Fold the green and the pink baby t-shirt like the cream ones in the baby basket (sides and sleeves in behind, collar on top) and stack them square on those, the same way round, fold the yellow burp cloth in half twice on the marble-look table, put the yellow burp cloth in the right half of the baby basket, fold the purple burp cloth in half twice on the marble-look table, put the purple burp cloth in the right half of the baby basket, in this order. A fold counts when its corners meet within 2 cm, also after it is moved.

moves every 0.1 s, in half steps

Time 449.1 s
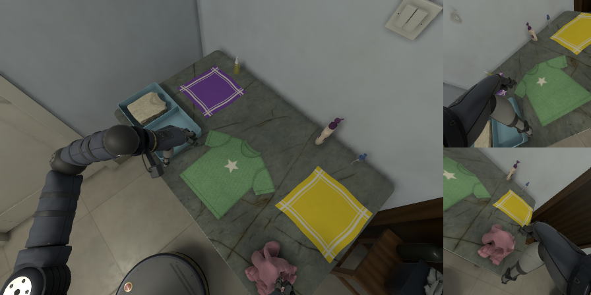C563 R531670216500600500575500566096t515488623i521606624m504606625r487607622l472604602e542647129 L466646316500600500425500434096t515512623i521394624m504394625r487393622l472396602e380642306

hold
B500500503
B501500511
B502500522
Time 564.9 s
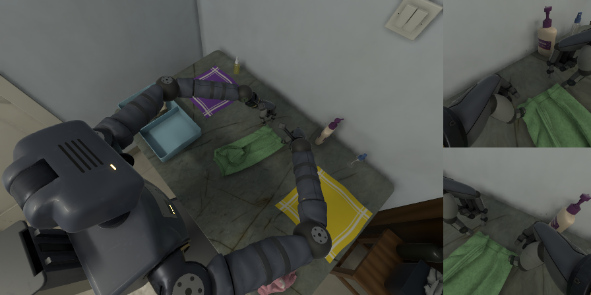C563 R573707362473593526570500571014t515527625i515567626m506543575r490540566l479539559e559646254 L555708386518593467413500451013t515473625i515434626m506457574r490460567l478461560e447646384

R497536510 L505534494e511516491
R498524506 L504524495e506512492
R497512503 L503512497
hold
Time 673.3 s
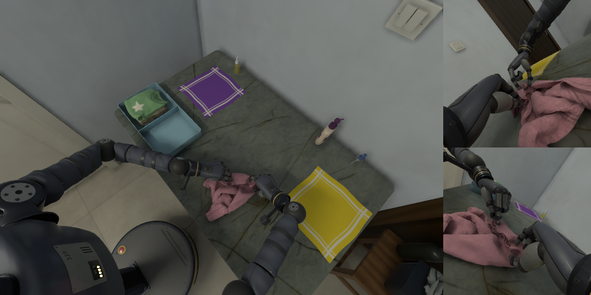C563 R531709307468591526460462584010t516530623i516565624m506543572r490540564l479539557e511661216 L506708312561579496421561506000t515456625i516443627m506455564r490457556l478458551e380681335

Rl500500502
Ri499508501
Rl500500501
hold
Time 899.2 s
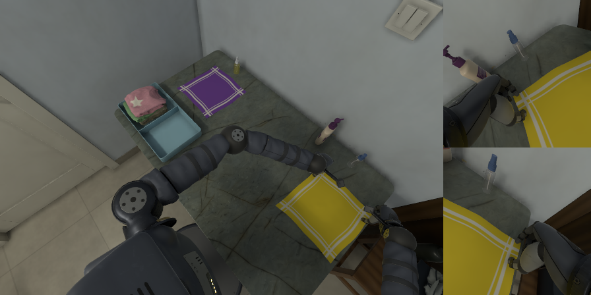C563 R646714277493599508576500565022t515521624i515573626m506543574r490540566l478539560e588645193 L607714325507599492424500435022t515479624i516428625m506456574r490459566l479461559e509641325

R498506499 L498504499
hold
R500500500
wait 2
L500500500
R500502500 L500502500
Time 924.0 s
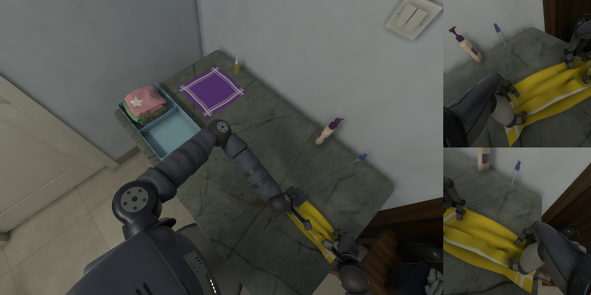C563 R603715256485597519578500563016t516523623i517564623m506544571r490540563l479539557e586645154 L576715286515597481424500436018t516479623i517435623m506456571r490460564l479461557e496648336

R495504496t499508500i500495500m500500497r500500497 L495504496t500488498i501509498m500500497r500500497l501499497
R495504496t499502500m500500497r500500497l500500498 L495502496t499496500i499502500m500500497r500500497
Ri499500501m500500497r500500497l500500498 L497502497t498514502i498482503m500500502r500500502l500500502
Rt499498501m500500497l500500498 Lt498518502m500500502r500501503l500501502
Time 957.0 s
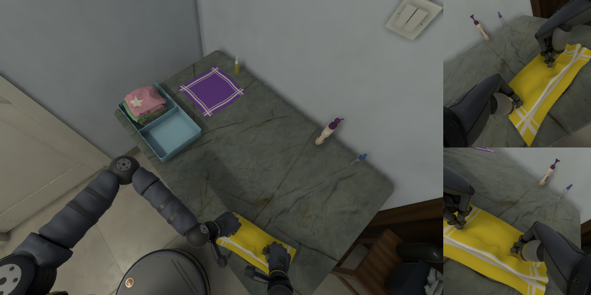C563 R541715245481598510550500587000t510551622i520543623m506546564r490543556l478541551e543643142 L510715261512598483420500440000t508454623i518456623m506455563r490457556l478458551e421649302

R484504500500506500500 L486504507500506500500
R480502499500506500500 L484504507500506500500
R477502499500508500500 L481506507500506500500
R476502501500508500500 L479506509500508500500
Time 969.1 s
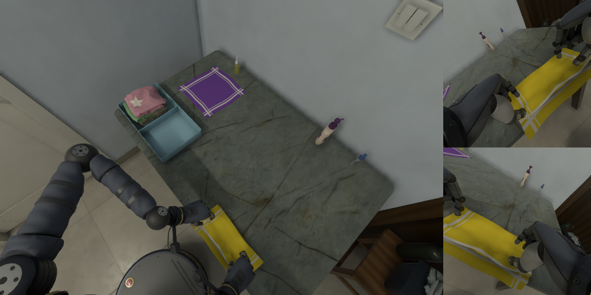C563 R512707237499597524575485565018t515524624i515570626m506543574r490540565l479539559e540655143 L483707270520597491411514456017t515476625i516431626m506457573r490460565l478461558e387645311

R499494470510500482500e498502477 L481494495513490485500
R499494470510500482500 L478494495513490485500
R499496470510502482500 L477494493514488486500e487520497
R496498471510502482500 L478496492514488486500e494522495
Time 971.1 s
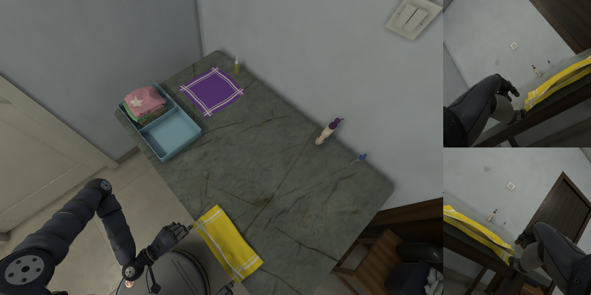C563 R505711216561557555543418538019t515523624i515570626m506543574r490540566l479539560e525681131 L465711261563558553457582462018t515476625i516430626m506457574r490460566l478461559e382683293

R494524495513502482500e468534486 L494526495516496484500e481536466
R495526496514500483500e468530486 L497528495516498484500e483532467
R497528497514500483500e471526491 L497530497516500484500e488526471
R498526499512500486500e477522496 L497530497512500486500e494522476
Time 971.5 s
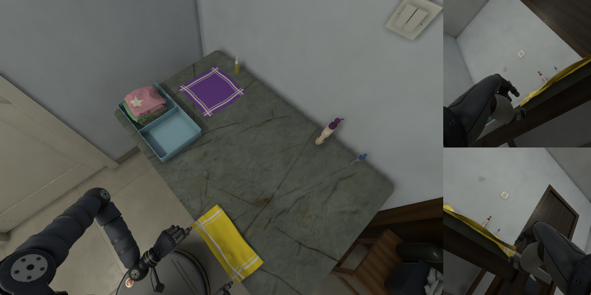C563 R504716216568543559532410528019t515523624i515570626m506543574r490540566l479539560e518688128 L464717261568543560467590472018t515476625i516430626m506457574r490460566l478461559e379690286

R498520499508500491500e483518496 L498522499508500491500e494518482
R498514499505500494500e485512496 L500516500505500494500e492512485
R498508499504500495500e491506498
Re497502497 L498502499501500498500
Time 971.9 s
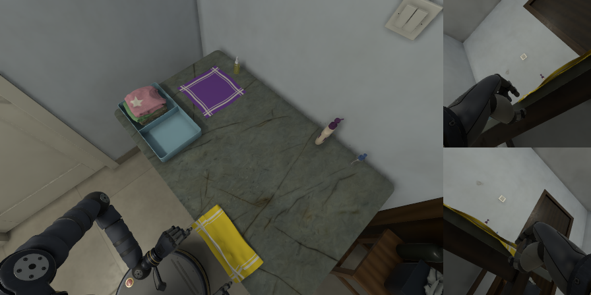C563 R504719215570537561528407525019t515523624i515570626m506543574r490540566l479539560e515691128 L464720261569538561471592475018t515476625i516430626m506457574r490460566l478461559e378693283

hold
L500500500
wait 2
R500500503
L500500503
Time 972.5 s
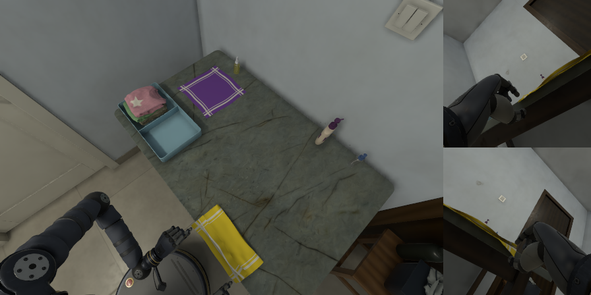C563 R504719216570537561528407525019t515523624i515570626m506543574r490540566l479539560e515691128 L464720261569538561471593475018t515476625i516430626m506457574r490460566l478461559e378693283

hold
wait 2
R503500500 L502500501
R504502501501500498500e494504492 L503498503
R506502502504500495500e491506489 L506496505
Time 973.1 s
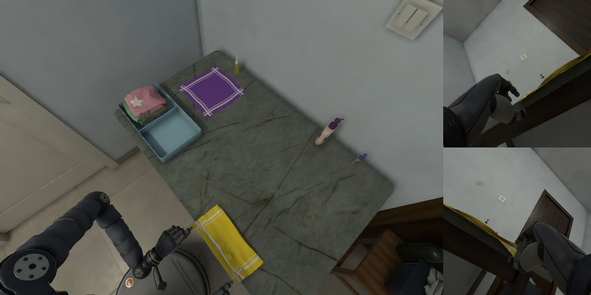C563 R504719216570537561527407524019t515523624i515570626m506543574r490540566l479539560e514691127 L464720261569538561471592475018t515476625i516430626m506457574r490460566l478461559e378693283

R509502502507500495500e491506492 L509494505
R512502505508498494500 L510492506
R512502507506500492500 L514492509
R512500510505500494500 L512494510
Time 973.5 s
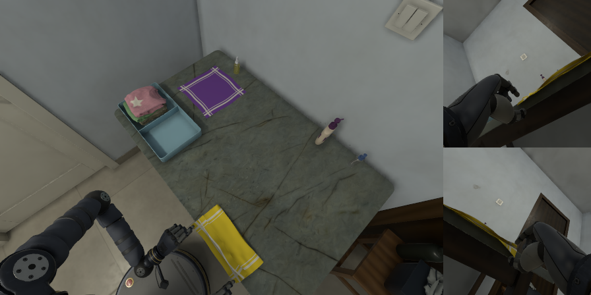C563 R507719217572530563523405520019t515523624i515570626m506543574r490540566l479539560e513692127 L467718263569538561471592475018t515476625i516430626m506457574r490460566l478461559e379692284

R512500510505500494500 L511496512
R514500509504500495500 L512498510
R511500509 L512498510501502498500
R511500509501500498500 L511498509
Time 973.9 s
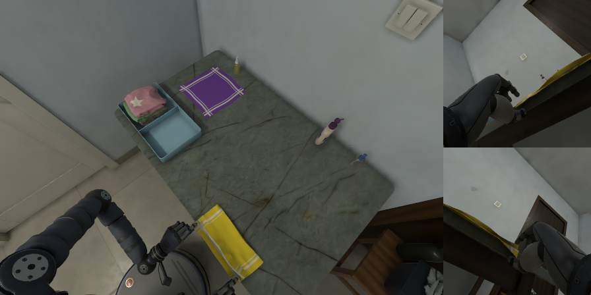C563 R510719219572526564520404517019t515523624i515570626m506543574r490540566l479539560e514693129 L470718265570538561472593475018t515476625i516430626m506457574r490460566l478461559e379691285

R509498508 L509498508500500500500
R508498506501500498500 L508498506
R506498505501500498500 L505500504
hold
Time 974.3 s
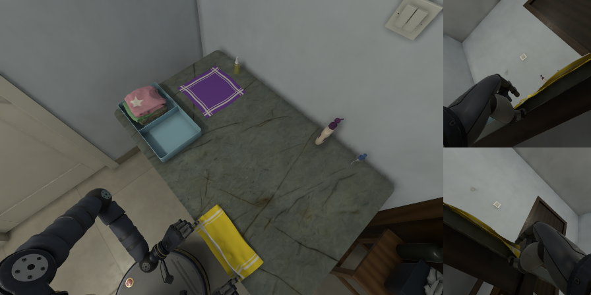C563 R511719221573525564519403516019t515523624i515570626m506543574r490540566l479539560e514692129 L471717267570537561472593475018t515476625i516430626m506457574r490460566l478461559e380691286

L500500500
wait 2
R498498499t500505500i500494500 Lt500493500i500506500
R498496499 L500498500
R498496499t500505500i500494500 L498498499t500494500i500506500
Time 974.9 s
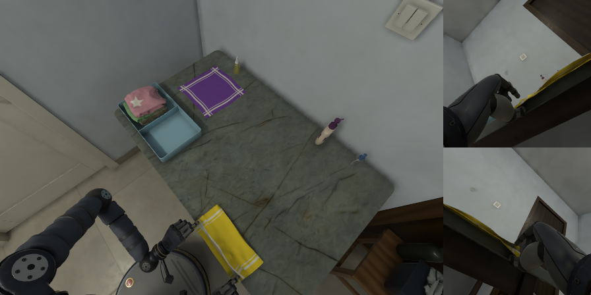C563 R511718221573525564519403516012t515527624i515565626m506543574r490540566l479539560e514692129 L471717267570538561472593475010t515471625i516435626m506457574r490460566l478461559e380691286

R498496499t500504500i500494500 L498498499t500495500i500506500
R498494499t500504500i501494500 L498498499t500495500i500506500
R498494499t500504500i501494500 Lt499495500i500506500
R498496499t500504500i501494500 L498498499t500495500i501506500
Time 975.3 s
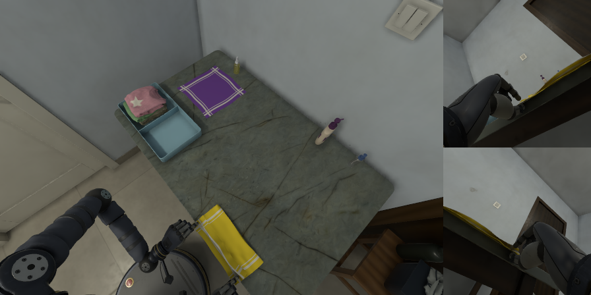C563 R511717220573525564519403516004t515532624i516558626m506543574r490540566l479539560e514692129 L471717266570538561472593475001t515465625i516442626m506457574r490460566l478461559e380691286

R498496499t500504500i501494500 Lt500494500i501506500
R497494497t500504500i501494500 L498498499t500494499i501507499
Rt500504500i501494499 Lt500494500i501507499
R498498499t500505500i501494498 Lt500494500i501506499
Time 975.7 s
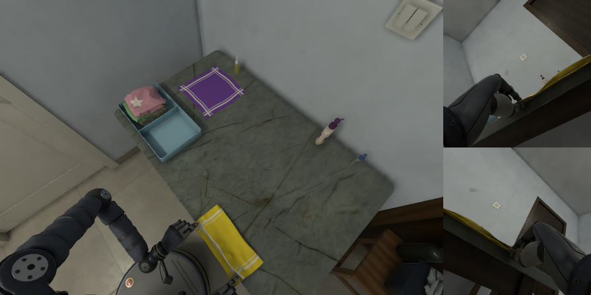C563 R510716220573525564519403516000t515536624i517552626m506543574r490540566l479539560e514692128 L471717266570538561472593475000t515461625i516446626m506457574r490460566l478461559e380691286

Rt500505500i500495498 Lt500493499i501507498
Rt500506500i500496499 Lt500495499i501505499
Rt500507499 Lt501488496i502512496m500500499r500500499
Rt500508499 Lt502482493i503518493m500500497r500500497l501500497
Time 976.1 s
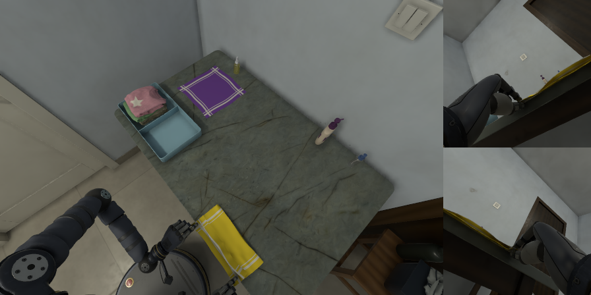C563 R510716220573525564519403516000t515538626i517552626m506543574r490540566l479539560e514692128 L471717266570538561472593475000t515461626i517446626m506457573r490460565l478461559e380691286

Rt501507498i501496499 Lt502478491i504522491
Rt501513495i502489496m500500498r500500499l500500499 Li502522491m500500497r500500497
Rt502519493i503483493m500500497r500500497l500500497 Li502521491m500500497r500500497l501499498
Rt502522492i503481492m500500497l501500497 Lm500500497l501499498
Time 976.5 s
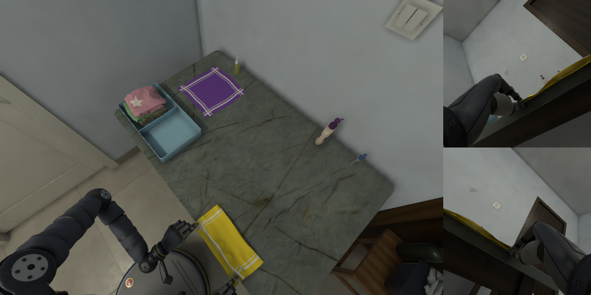C563 R510716220573525564519403516000t515539625i518551626m506543572r490540564l479539558e514692128 L471717266570538561472593475000t516461626i518447626m506457569r490460562l479460555e380691286

Rt502521492m500500497r500500497 Lm500500497r500500497l500500498
Rm500500497r500500497l501501497 Lm500500497r500500497l500500498
Rm500500497 Lm500500497l500500498
Rm500500497r500500497l500500498 Lm500500497r500499498l500499498
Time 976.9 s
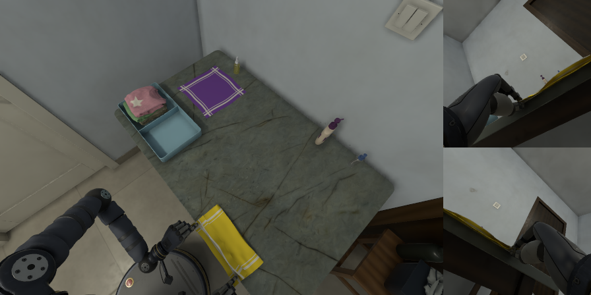C563 R510716220573525564519403516000t516540625i518551626m506544568r490540561l479540554e514692128 L471717266570538561472593475000t516461625i518447626m506457565r490460559l479460553e380691286

R500498500m500500497r500500497l500500498 L500498500m500499498r500499498
R502496501499500502500m500500497l500500498 L500496500499500502500m500499498l500499499
R503492500496500505500m500500497r500501498l500501498 L502492501497500503500m500499499r499499499l500499499
R502488501495500506500 L502488501496500505500m500499499
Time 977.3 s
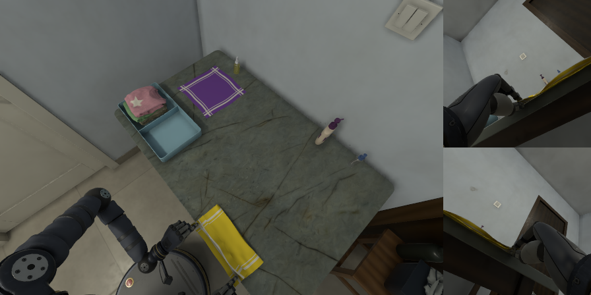C563 R511715220572527563521404518000t516540625i518551626m506544564r491540558l479540552e515691128 L471715266569540560470592474000t516461625i518447626m506456563r490459557l478458551e379690286

R503486503494500508500m500501498r499501499l500501499 L502484501496500505500r500499499
R505484504492500509500r499501499l500501499 L503482503495500506500r500498499
R505482504492500509500m500501499 L503482503495500506500
R503482503492500509500r500501499 L502482504495500506500e501488511
